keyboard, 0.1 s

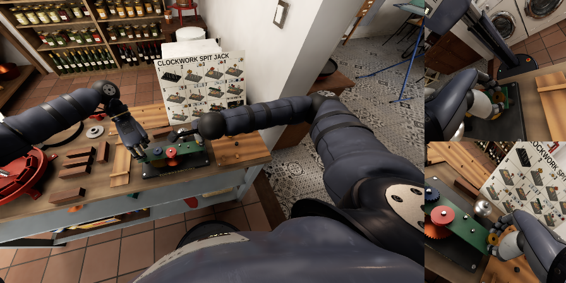R -50 476 340, -1 100 0, -33 0 95, 21, tips 14 28 124, 24 64 125, 7 64 125, -10 43 56, -22 42 51. L -274 476 288, 2 100 1, -57 0 82, 21, tips 16 -28 124, 24 -65 125, 6 -64 125, -10 -43 56, -22 -42 51. Base. Camera 1402, 0 82 58, 100 0 0

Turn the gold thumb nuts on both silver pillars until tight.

R> q3 x1 thumb -1 -5 1 index 0 3 0 middle 0 3 1 L> q3 x1 thumb 1 5 1 index 1 -3 1 middle 0 -3 1
